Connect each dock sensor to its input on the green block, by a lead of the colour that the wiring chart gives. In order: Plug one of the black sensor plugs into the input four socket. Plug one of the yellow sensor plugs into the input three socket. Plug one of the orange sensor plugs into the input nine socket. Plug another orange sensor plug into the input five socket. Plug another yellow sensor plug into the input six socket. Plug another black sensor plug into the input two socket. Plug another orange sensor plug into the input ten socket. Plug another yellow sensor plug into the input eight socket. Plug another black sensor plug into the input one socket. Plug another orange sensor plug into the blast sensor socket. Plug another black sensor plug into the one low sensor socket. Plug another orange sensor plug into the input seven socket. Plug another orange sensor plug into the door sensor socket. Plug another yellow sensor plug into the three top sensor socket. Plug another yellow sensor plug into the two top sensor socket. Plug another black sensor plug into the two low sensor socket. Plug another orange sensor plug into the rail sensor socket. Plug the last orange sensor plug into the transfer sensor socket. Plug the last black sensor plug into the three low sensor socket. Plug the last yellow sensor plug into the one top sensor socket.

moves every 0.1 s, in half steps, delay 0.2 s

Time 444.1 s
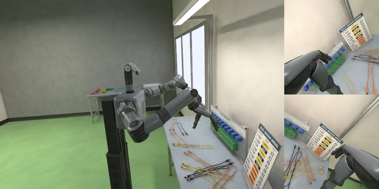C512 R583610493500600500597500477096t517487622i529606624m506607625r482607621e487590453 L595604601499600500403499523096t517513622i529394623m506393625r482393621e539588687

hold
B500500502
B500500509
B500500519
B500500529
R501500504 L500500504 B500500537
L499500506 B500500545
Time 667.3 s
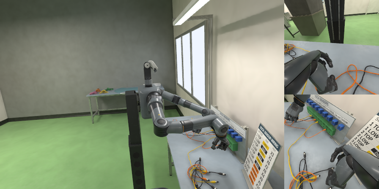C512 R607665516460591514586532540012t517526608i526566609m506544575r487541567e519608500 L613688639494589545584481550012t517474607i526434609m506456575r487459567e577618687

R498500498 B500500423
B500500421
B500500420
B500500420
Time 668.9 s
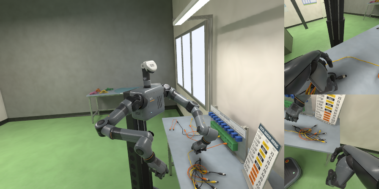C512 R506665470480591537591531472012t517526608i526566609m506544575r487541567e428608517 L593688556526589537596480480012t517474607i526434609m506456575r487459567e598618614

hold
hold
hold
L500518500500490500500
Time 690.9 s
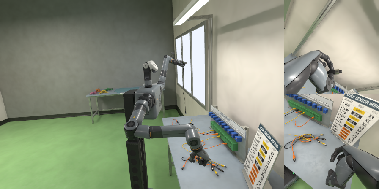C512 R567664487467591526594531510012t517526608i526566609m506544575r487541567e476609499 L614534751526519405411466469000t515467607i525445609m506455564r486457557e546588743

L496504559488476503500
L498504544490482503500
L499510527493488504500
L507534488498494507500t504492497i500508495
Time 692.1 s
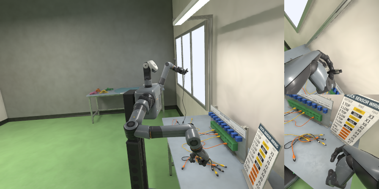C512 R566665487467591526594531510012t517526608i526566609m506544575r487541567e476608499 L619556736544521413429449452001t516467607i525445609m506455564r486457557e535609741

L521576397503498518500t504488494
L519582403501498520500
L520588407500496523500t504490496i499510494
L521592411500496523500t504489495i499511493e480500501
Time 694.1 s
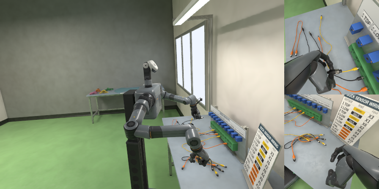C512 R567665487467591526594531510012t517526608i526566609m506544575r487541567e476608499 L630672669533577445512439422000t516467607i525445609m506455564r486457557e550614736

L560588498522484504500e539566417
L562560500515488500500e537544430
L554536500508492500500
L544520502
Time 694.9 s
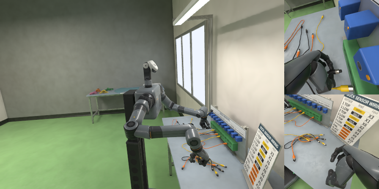C512 R566665487467591526594531510012t517526608i526566609m506544575r487541567e476608499 L650698669536587467529456415000t516467607i525445609m506455564r486457557e564638709

Lt503495498i500506497
hold
L500500500
hold
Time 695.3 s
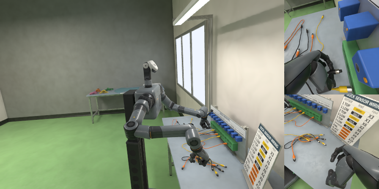C512 R566665487467591526594531510012t517526608i526566609m506544575r487541567e476608499 L650697669537587468529456415001t516467608i525445609m506455564r486457557e564638708

hold
Lt502493497i500506496
hold
Li500507496
L506500500501504502500
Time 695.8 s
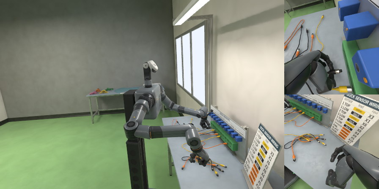C512 R567665487467591526594531510012t517526608i526566609m506544575r487541567e476608499 L651697669537587468529456415001t516467608i525445609m506455564r486457557e564639708

L515502502500508506500t502492497
L519502501
L516502500501502502500
L515500500i499508495
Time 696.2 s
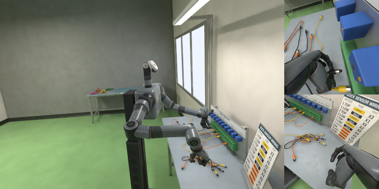C512 R566665487467591526594531510012t517526608i526566609m506544575r487541567e476608499 L652698669534588467528457414001t516467607i525445609m506455564r486457557e566638708

L513500501
L510500499t502491496
L506498498t503490496i499509494
Lt503489495i499510493
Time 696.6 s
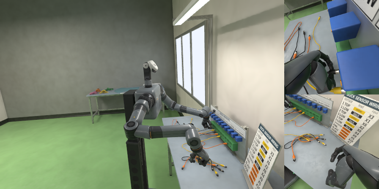C512 R566665487467591526594531510012t517526608i526566609m506544575r487541567e476608499 L655698669533588467527457414001t516467607i525445609m506455564r486457557e568637706

Lt504488495i499512493
hold
L504498499
Li499512492
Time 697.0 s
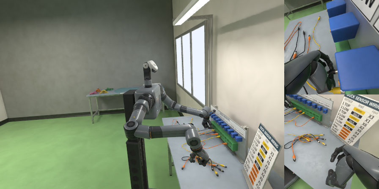C512 R566665487467591526594531510012t517526608i526566609m506544575r487541567e476608499 L655698669533588467527457414000t515467607i525445609m506455564r486457557e568637706

R500500500 Lt504488494i499513492
L505496496499500496500t505481490i499518487
L505492495499500490500t505479488i498520484
L507490494500500485500t505478488i498522484
L510488491500500485500
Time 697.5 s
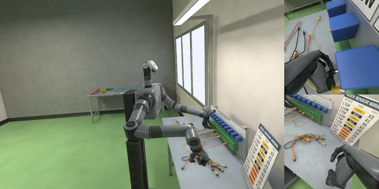C512 R566665487467591526594531510012t517526608i526566609m506544575r487541567e476608499 L655698669534588466527457414000t515466607i525444609m506455564r486457557e568637706

L513490488500502484500t506479488e488512493
L517490485499502482500e485516490
L519488486500502485500e491512488
R501502496 L522488488499502490500e498510486
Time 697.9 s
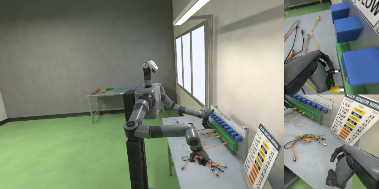C512 R566664487467591526594531510012t517526608i526566609m506544575r487541567e476608499 L656697669542585467523455414000t514464607i525443610m506455564r486457557e565639706

L520488488498502494500i498524481e503506487
Lt508479487
hold
L511490487
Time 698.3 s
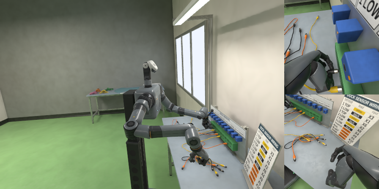C512 R566664487467591526594531510012t517526608i526566609m506544575r487541567e476608499 L657697669546582467521453414000t513464607i525443611m506455564r486457557e563642704

L509490487
hold
R501504498 Li498524482
R501508510502488499500 L506494492t507483490i499521484m500500501r500500501
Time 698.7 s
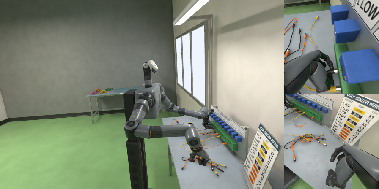C512 R566664487467591526594531510012t517526608i526566609m506544575r487541567e476608499 L658697669546582467521453414000t513463607i525442611m506455564r486457557e563642704

R502514529502472499500 L501498498t505495497i499508493m500501505r500501505e491508498
R504520545502456499500 L499500498t504507501i501495497m500501508r500502508e491508496
R505522555503446497500 L499498498t503510501i501492498m500500506r500500506e495504497
R503524563503442497500 L492494502t502511501i501491499m500500506r500501505e487508499
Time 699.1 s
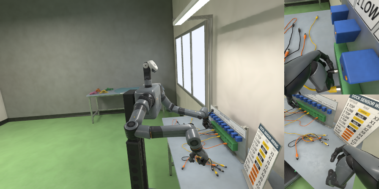C512 R566666490465591523593531519012t517526608i526566609m506544575r487541567e476609499 L658697669547582466520453414000t514464607i525442611m506456565r487458558e562642704

R502526568504438499500 L477488508t501506500m500500504r500501503e477510506
R503526570504436501500 L465474510500502500500t500501500i500499500
R501526570504438501500 L458464507500506500500
R500526568504438501500 L460470505502520501500
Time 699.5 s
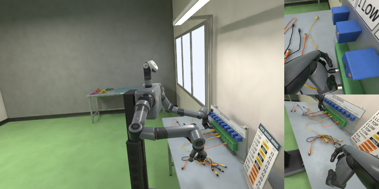C512 R566671502459591509576529558012t517526608i526566609m506544575r487541567e483612499 L656696669547581466519453414014t517474608i526433608m506456574r487460566e559644704

R500526568506438500500 L466482503502536501500
R498526567504438501500 L467490501503548503500
R498526567502438501500 L461494502505558503500e470468558
R498526567503438503500 L459492509504564501500e466456565
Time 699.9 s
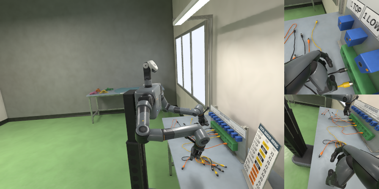C512 R567677517458590492540526588012t517526608i526566609m506544575r487541567e492617499 L647689670541582460507454412012t517473608i526434608m506456575r487460566e552643711

R498528567503436503500 L459488515504564501500e466450563
R498530567503436503500 L467482524504564501500e471442560
R498530567503438503500e558514515 L473478530504566501500e476436556
R499532565503438503500e560508515 L480474534506566498500e481432553
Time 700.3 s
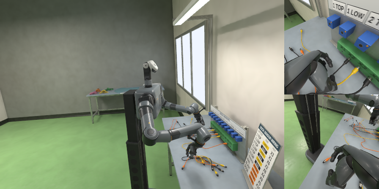C512 R566683531464590475494524597012t517526608i526566609m506544575r487541567e503623502 L638688671519584449467457416012t517473608i526434608m506456575r487460566e545634724

R498536561501438504500e564504516 L485474537506564498500e488428547
R496540553501442504500e561502519 L490472538504564499500
R495542543501446504500e557498518 L492472538504564499500
R496544532501458502500e545502519 L494472537505564496500
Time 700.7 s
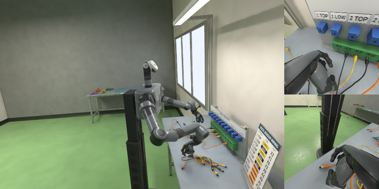C512 R566690544476589462449522583012t517526608i526566609m506544575r487541567e516626506 L632683678494586450431460440012t517473608i526434608m506456575r487460566e541619736

R498544521501470502500 L494470539505566496500
R497532513501482502500 L494470539503566497500
R500512506 L494472537503566495500
L495472536503566495500
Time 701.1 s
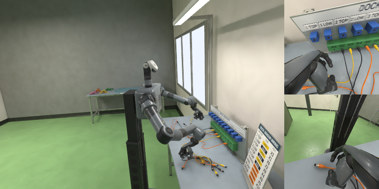C512 R566700551487589456424520562012t517526608i526566609m506544575r487541567e526627510 L630676687473588461410463479012t517473608i526434608m506456575r487460566e542604741

L494472537503564497500
L495474535501562496500
L494476533501558496500
L494476533501548498500
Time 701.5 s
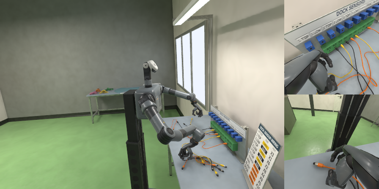C512 R566701552488589456422519560012t517526608i526566609m506544575r487541567e527628511 L629670696461590479409466523012t517473608i526434608m506456575r487460566e544597743

L493476533499536498500
L496482522499520498500
L496494509
hold
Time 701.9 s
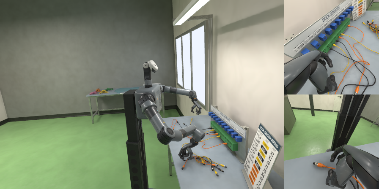C512 R566701552488589456422519560012t517526608i526566609m506544575r487541567e527628511 L627665703458591493422469554012t517473608i526434608m506456575r487460566e545596742

L500500500
hold
hold
hold
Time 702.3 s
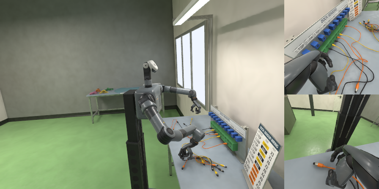C512 R566701552488589456422520560012t517526608i526566609m506544575r487541567e527628511 L627664705459591494424469557012t517473608i526434608m506456575r487460566e545596742

L500500500
L502500499
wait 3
R484516479
R469532463
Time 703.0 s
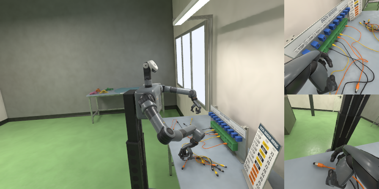C512 R566701552488589456422520560012t517526608i526566609m506544575r487541567e527628511 L627664705458591494424468556012t517473608i526434608m506456575r487460566e545596742

R467542461
R478542471499502498500
R488536485
R497526497
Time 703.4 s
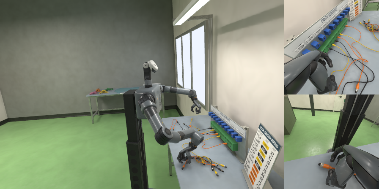C512 R561707546488589456422519560012t517526608i526566609m506544575r487541567e522627509 L627664705458591494424469556012t517473608i526434608m506456575r487460566e545596742

R501514502
R502508499
Ri500502501
L501500498
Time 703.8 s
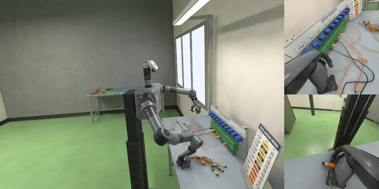C512 R560712544488589456423520560011t517526608i526565608m506544575r487541567e521629510 L627664705458591494424469557012t517473608i526434608m506456575r487460566e545596742

Ri500503502
Ri500503503
hold
Rt500503500i500500503
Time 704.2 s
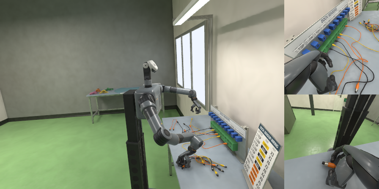C512 R560712544488589456423520560011t517527608i526565607m506544575r487541567e521629510 L627664705459591494424469557012t517473608i526434608m506456575r487460566e545596742

R501502502500498500500t500505500i500497502
R501500502500496500500i500497501
R502502501t500503500i500496501
R502504499t500502500i500495500
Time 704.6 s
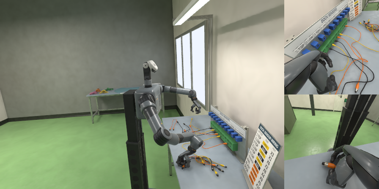C512 R559712545488589456422519560007t517530608i525563609m506544575r487541567e521629510 L627664705459591494424469557012t517473608i526434608m506456575r487460566e545596742

R500504500499500498500
R500502500t500499500
Rt501503498i500497499m500500499r500500499
Rt501509496i499492496m500500497r500500497
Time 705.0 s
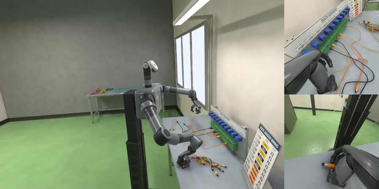C512 R560712545489589456422520559003t517532608i525558608m506544575r487541567e521629510 L627664705458591494424469556012t517473608i526434608m506456575r487460566e545596742

Rt501513494i499489494
R502498499m500500497r500500497
R502476499501502498500i499490495m500500497r500500497
R502448499501506496500t502508498i499493497m500500497r500500497
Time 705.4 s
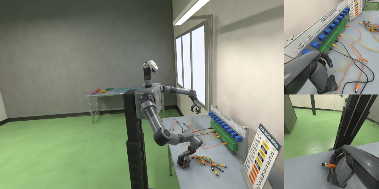C512 R560713545489589456422520559000t516533607i525556608m506544572r487541564e521629510 L627664705458591494424469556012t517473608i526434608m506456575r487460566e545596742

R506428500495522495500t503504499i500495498m500500497r500500497
R511420503488538495500t503506498m500500497r500500497
R516426506484552496500t502508497i499493496m500500497
R521436507484560500500t502509497i499492496m500500497r500501497
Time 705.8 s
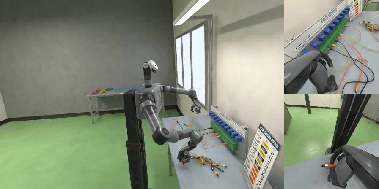C512 R561701545487588455430524567000t516533607i525556609m506544568r487541560e519625506 L627664705458591494424469556012t517473608i526434608m506456575r487460566e545596742

R522440504483562505500t502510496i499490495m500500497
R523442502482560509500t503511495i499489494m500501498
R525440499483560515500t503513494i499488493r500501499
R525438499486560516500t503511495i499490494m500501499
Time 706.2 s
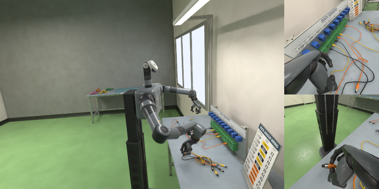C512 R564686546467582454464534587000t515534607i525556609m506544564r487542557e519621504 L627664705458591494424469556012t517473608i526434608m506456575r487460566e545596742

R527436499489560520500t503507498i499493497r500501499e520468490
R529434498492560523500t504508497i500492496e523456485
R531430498495558526500t504507497i500493496e518464489
R531428498499558527500t503506498i500494497
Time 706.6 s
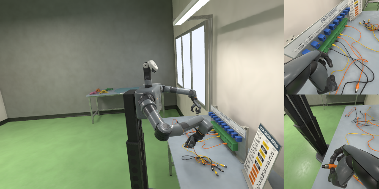C512 R569672547438571467500542591000t515534607i525556609m506545563r486543556e522617502 L627664705458591494424469556012t517473608i526434608m506456575r487460566e545596742

R532424497504558528500
R532422495508556529500t503507497i500493496
R535416490512556528500t503509496i499492495
R534412489516556529500t503510495i499491494
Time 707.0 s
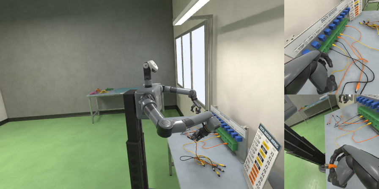C512 R575655547417556500530545584001t515533608i525556609m506545563r486543556e525610500 L627664705458591494424469556012t517473608i526434608m506456575r487460566e545596742

R534402487521554530500t503511495i499490494
R533392485522550529500t504512494i499489493
R528382482522546529500i499488493
R522376482524540527500t504512495
